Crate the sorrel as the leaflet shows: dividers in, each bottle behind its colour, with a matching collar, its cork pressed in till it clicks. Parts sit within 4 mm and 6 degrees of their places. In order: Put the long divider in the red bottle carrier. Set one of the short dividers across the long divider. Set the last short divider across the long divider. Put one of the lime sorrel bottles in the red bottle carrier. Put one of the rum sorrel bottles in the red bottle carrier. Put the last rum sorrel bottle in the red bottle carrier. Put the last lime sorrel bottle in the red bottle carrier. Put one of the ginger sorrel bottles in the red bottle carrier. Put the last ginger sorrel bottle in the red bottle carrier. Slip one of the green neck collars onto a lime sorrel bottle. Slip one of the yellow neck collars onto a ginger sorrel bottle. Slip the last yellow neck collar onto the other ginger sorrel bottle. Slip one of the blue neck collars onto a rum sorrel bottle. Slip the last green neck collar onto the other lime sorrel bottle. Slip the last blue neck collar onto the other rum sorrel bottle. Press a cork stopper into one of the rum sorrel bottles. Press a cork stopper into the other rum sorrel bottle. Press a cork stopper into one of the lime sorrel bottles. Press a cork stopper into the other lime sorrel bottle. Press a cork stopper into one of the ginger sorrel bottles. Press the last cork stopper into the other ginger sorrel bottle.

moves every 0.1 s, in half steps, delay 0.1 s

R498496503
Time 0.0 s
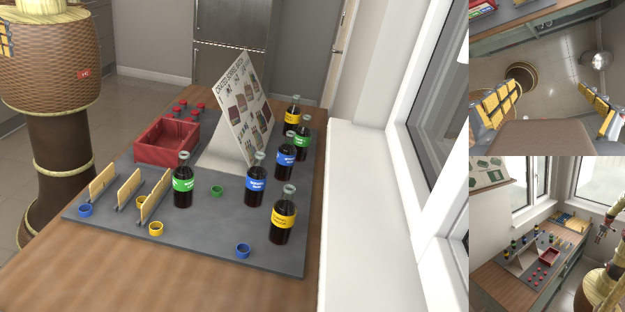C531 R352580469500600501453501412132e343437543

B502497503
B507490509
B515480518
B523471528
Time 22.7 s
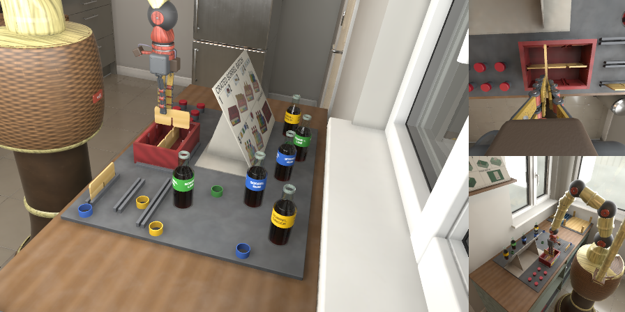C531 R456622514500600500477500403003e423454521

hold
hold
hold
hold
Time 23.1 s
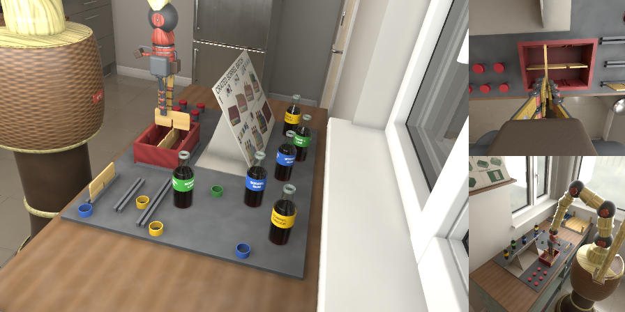C531 R456623514499600500477500403003e423454521

R499508497
R499520497
R498530499
R498532499
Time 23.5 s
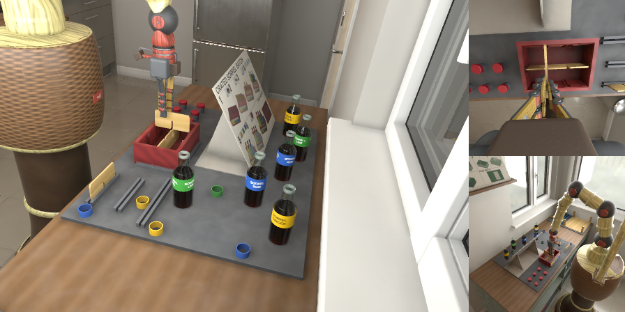C531 R456626514499600500477500403003e426458520

R496532500
R497530498
R498530499
R498530499
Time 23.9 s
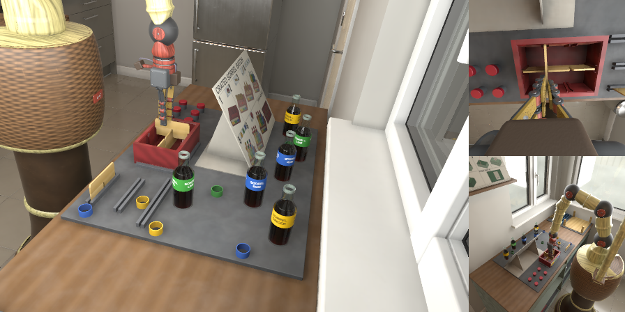C531 R456633514499600500477500403003e430462519

R498528499
R498520499
R496510500
hold
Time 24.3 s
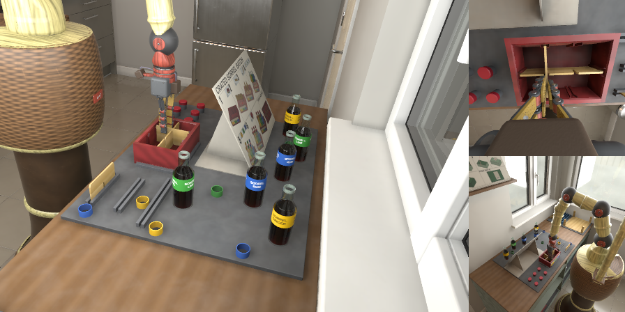C531 R456639514499600500477500403003e433467518

hold
R498496499
hold
hold
R498498499
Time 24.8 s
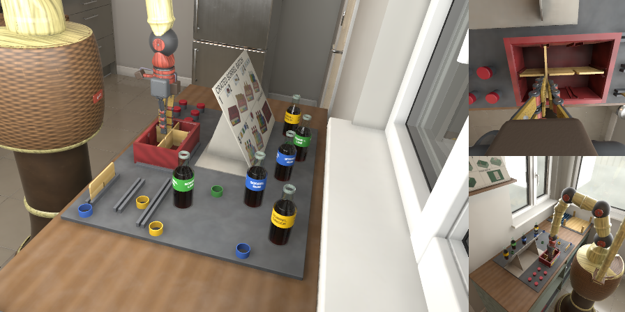C531 R456639514499600500477500403003e433468518

R498498499500500500512
hold
hold
hold
hold
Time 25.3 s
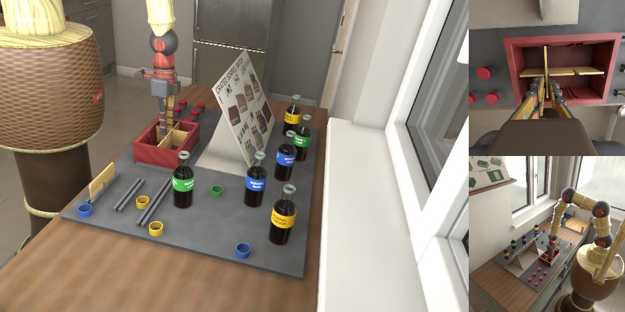C531 R456639514499600500477500403015e434468518

hold
R497496498500500500508
R497480498
R496460500
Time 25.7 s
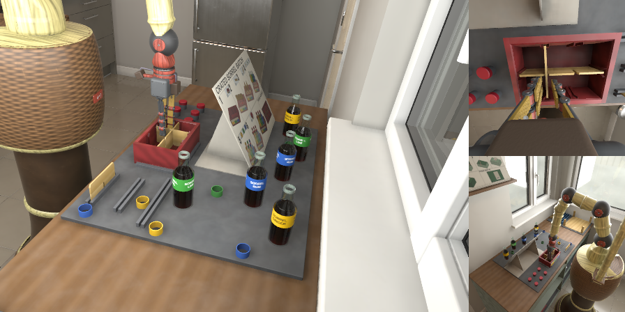C531 R456638514499600500477500403026e433467519

R493450493501494498500
R488454481501488498500
R482462460500480500500
R474470441499468502500
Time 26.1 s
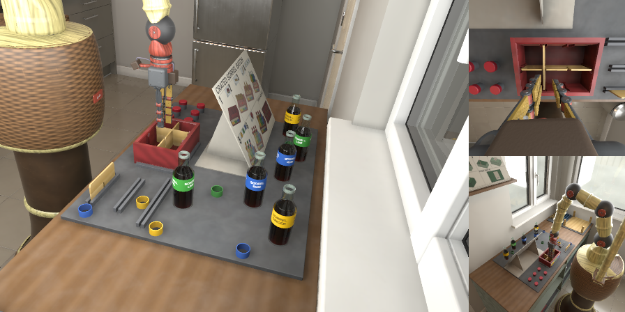C531 R454629510500600500485500401026e426459516

R467476432499462502500
R467480432500462500500
R470482436500462500500
R469484437499460502500
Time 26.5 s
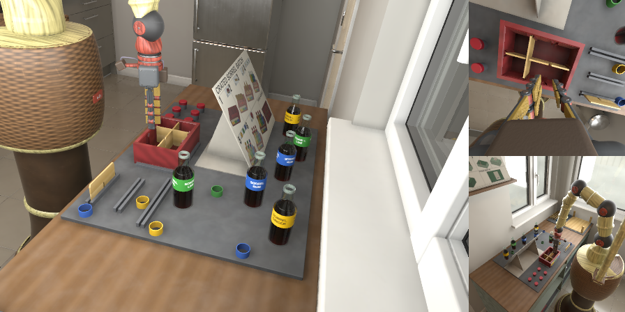C531 R448625496500600501513501401026e419455507

R470484439497460501500
R471486441497460501500
R473490442497460501500
R473496442499460502500
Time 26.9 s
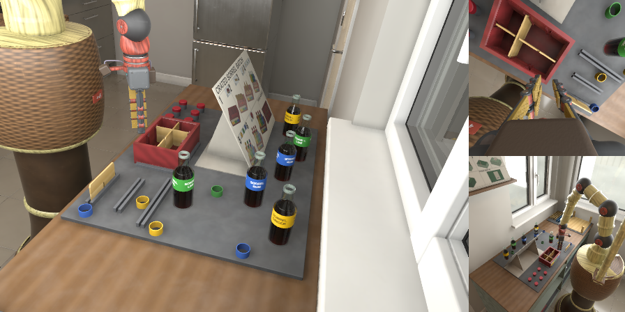C531 R442622483500600501542501409026e414453500

R473504442499460502500
R473510442497462501500
R471512444497462501500
R471512444498460499500
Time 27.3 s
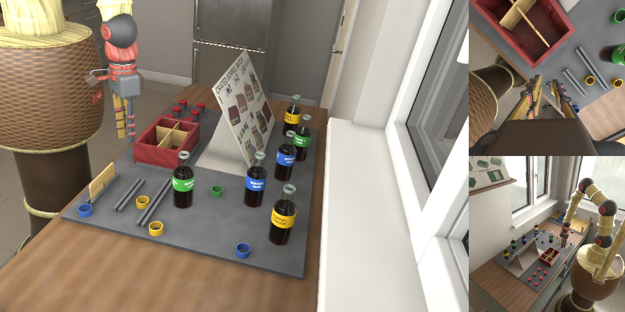C531 R437624472500600501564501423026e411455493

R473512442498460499500
R471512441497460501500
R470512439499460502500
R469512437499462502500
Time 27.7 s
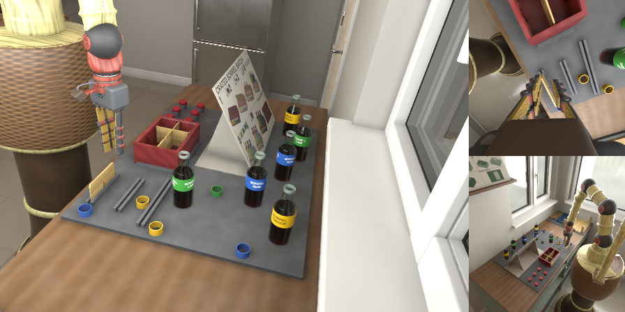C531 R431627460500600501583501445026e408458484

R468514435497462501500
R468518435497462501500
R475520446497468501500
R481522467497480501500
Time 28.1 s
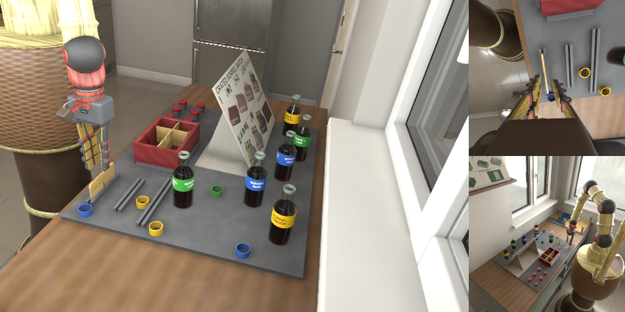C531 R425631445500600501595501470026e404462474

R490516486497490501500
hold
hold
R498496503500500500500
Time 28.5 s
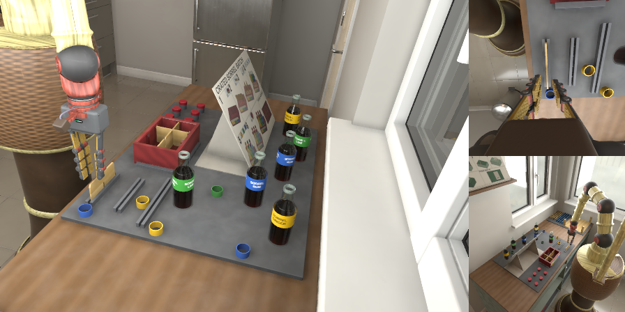C531 R423634442499600500597501477026e403466470

hold
hold
R499498502
hold
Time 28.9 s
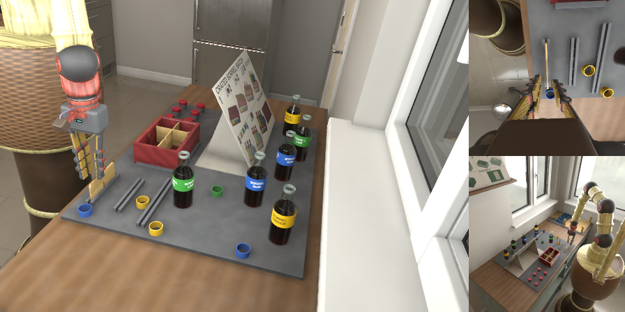C531 R423634442499600501597501477026e403466470

hold
R498496506
hold
hold
hold
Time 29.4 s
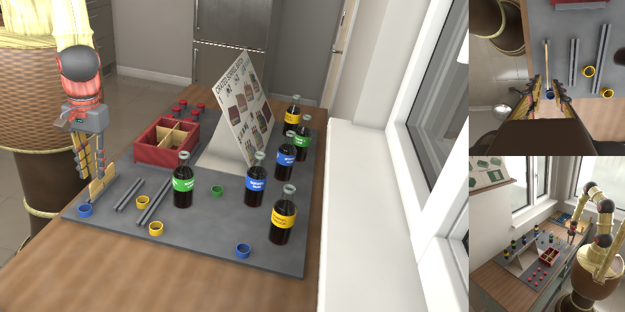C531 R423634443499600501597501477026e403466470

hold
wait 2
R501508506
R502518508
R500528507
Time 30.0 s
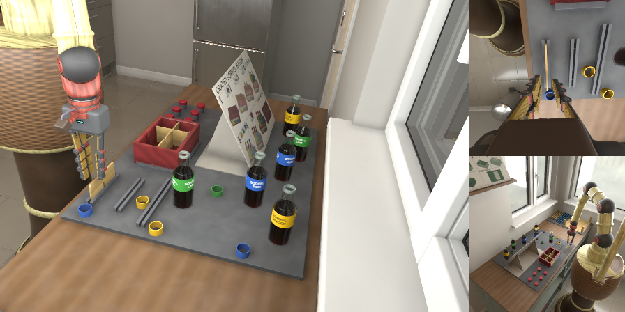C531 R423636443499600501597501477026e404466470

R500530504498500499474
R498524503
R499514502
hold
